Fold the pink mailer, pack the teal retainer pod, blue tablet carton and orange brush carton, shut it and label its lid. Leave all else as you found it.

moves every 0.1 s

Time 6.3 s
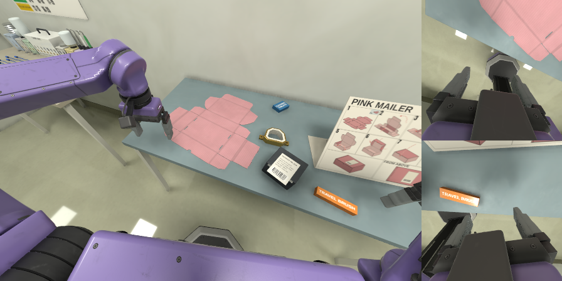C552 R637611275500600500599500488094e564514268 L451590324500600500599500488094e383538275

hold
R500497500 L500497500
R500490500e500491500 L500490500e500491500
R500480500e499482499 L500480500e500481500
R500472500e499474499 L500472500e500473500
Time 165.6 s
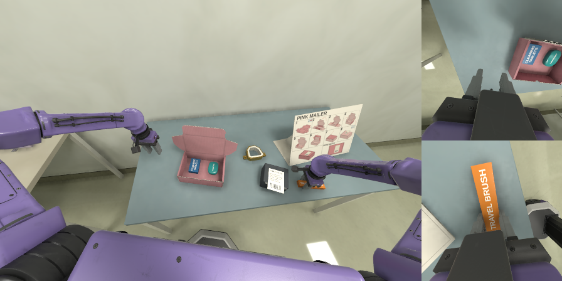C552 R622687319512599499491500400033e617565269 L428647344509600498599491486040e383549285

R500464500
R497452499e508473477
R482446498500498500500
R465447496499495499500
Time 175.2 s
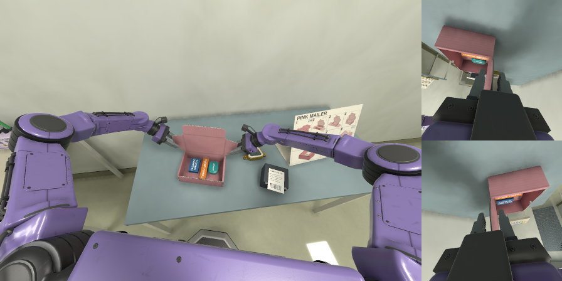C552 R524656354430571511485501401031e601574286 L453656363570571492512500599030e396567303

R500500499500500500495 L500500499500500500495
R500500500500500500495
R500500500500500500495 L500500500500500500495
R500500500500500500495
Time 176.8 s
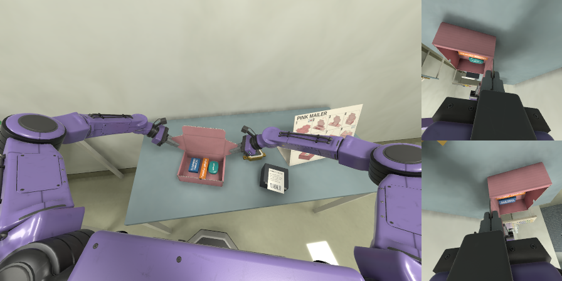C552 R523656353432571520472501404006e603572285 L452656362571571501500499600006e392564300

R494500489502532500500 L501500489502468499500
R493500490502532501500 L502501489502468499500
R493500491502532501500 L504501489502468498500
R493500492502532501500e448457518 L505501489502468498500
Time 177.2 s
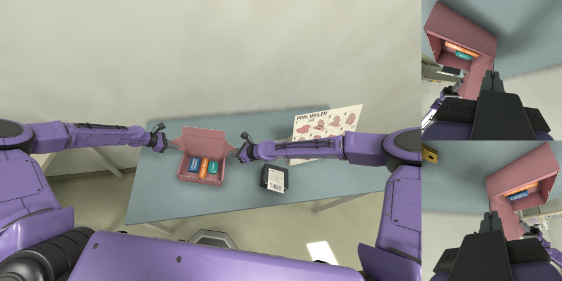C552 R521656349443569545440503420006e598558286 L453656359566570528464497593006e384560291

R493500493501532501500e442463518 L507501489501468498500
R492501494501532501500e440472517 L507501490501469498500
R492501495502532501500e443482514 L508501491501469497500
R491502495502532501500e445490513 L508501492502469497500e490523492
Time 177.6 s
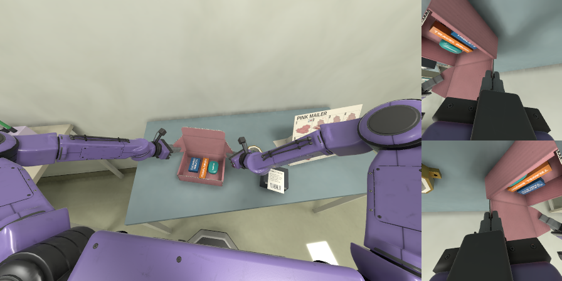C552 R519656347462567564415503447006e580548292 L455656356552568551433496574006e379563286

R490502495502532501500 L508501492502469497500
R489501496502532501500 L509501493502468496500
R489501497502532502500 L509501494502468496500
R489501497502532502500 L510501495502468496500
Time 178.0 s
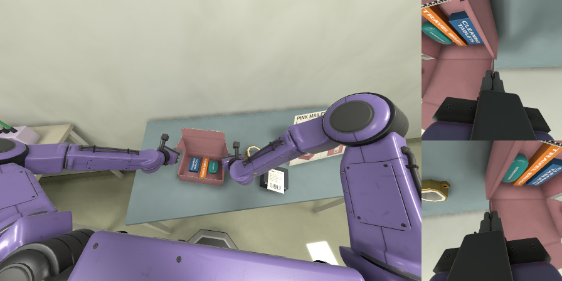C552 R516656346487565575402503481006e564548295 L457657353532565568411497545006e379570287

R490502498502532503500 L510501496501469497500
R490502499502532503500e461513503 L511501497501469497500
R491503497506526502500e464518503 L509503496505474496500
R493505494513516500500e465521502 L505505494512483496500
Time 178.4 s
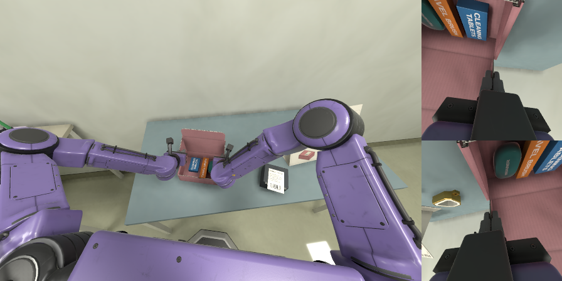C552 R513657345513563577401500516006e551552296 L460657352509563577401500512006e389572298

R496508490519507498500e467527502 L501508491519492496500
R497509489523502497500e466532501 L499510490523498496500
R498511489524500497500e464537499 L499511490524500496500
R498512491525500497500e467543498 L499512491525500497500
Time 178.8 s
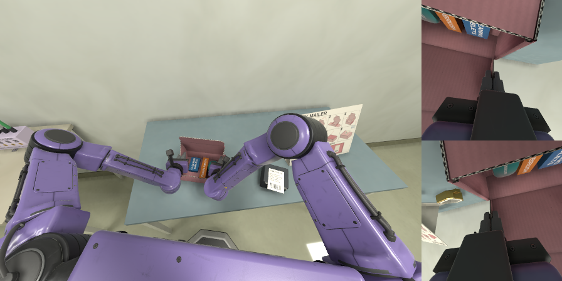C552 R512660342519544588403498522006e541561297 L460659349506544590400503505006e395579302

R499510492521499497500e477538498 L500511492520500497500
L500507495513500498500
R499503497506500499500
hold
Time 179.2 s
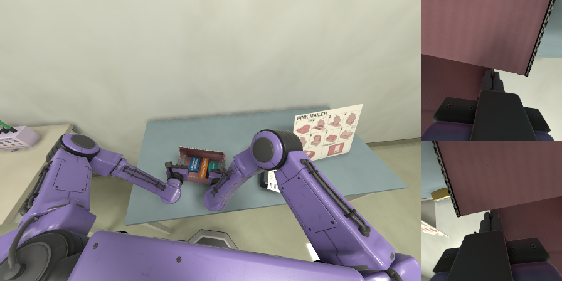C552 R512662340519527594402496521006e535571296 L460662347507526596400505506006e399586304

hold
hold
L500500500500502502500
L499500500500503502518
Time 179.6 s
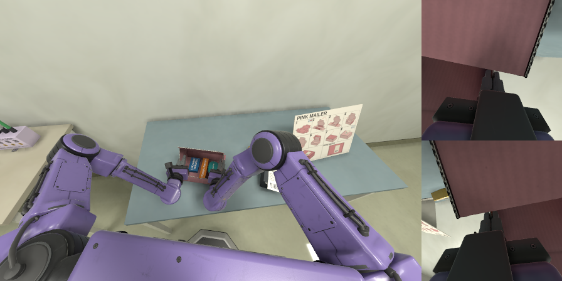C552 R512662340520526594402496522006e535571296 L460662347508526596400504507006e399586304

L499500500500503502500
hold
hold
L500499496
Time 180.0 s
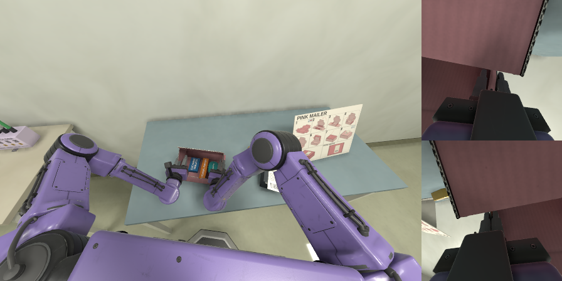C552 R512662340520526594402496521006e535571296 L460662347510526596400503509024e399586304

L498494477
L493488458
L479485454496498500500
L463484466492496501500
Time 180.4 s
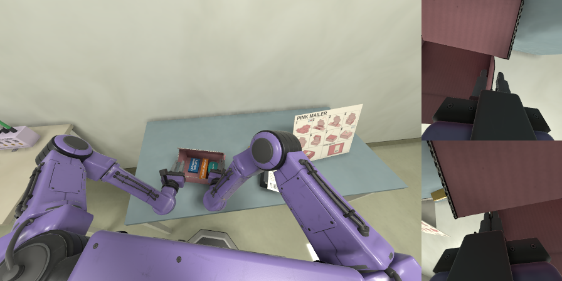C552 R511662340519526594402496521006e534571296 L456659336509528595400503509024e395585302

L448487491488493501500
L440490512485491500497
L441492527482487496500
L449491533479482491496
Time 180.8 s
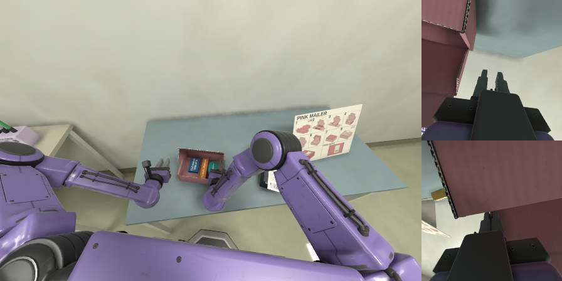C552 R512662340519527594402496521006e535571297 L438655339499544590400504497017e379574288

L466490534478477486500
R501500500 L481488534478473482495
L493487533479471480500
R501500500501500500500 L499487531479470479497
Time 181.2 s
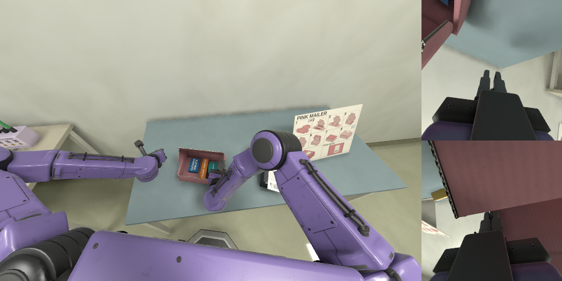C552 R512662340519527594402496521006e535571297 L431652351486566574408519466008e375568282

L502486529479470478500
L504485528479470478500
L509481524478470479500
L516476519477471480497
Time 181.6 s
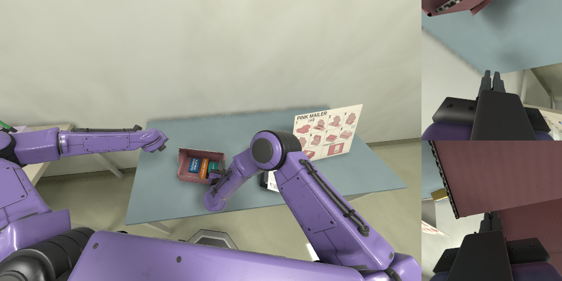C552 R512662340519526595402496521006e535571296 L432647360483584551431526432001e380563287

L528467510475472481500
L539458502474473482497
L548451496473474483500
L553450491473475484500
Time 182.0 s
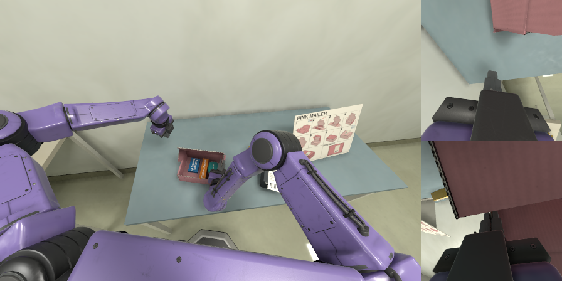C552 R512662340519526595402496521006e534571296 L444633361490597520460515409000e388557294

L558457485477479486500
L562468479483483489500
L565481474490488493500
L565491470495491497500
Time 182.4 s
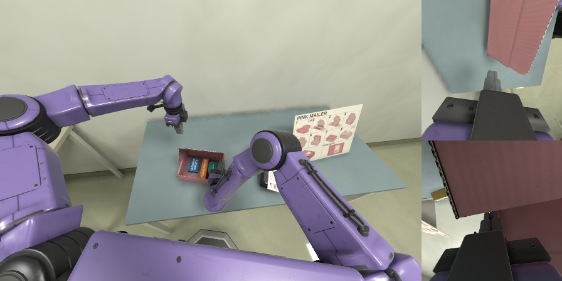C552 R512662340519526595402496521006e534571296 L464623355500600501479501402000e399553301

L566498468498494499500
L564502466499495500500
L560508464500496500500
L552515463
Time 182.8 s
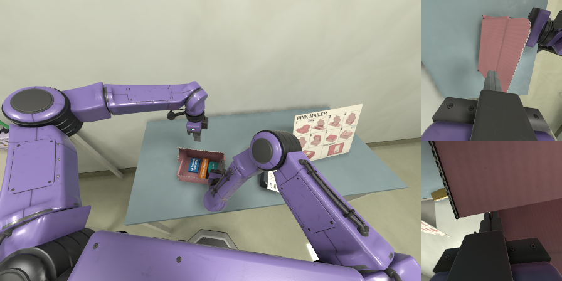C552 R512662340519526595402496521006e534571296 L485624343499600500485500401000e410552306

L535517468500498499500
L517514474
L504512480
L498513484
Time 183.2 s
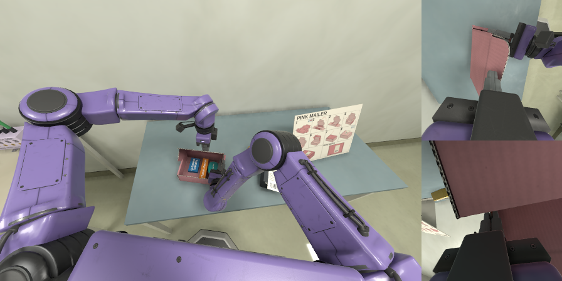C552 R512662340519526595402496521006e534571296 L491628335500600500487500401000e414554308

L498515489
L499518494500500500515
R500499501 L500520500
L500521503499501501520
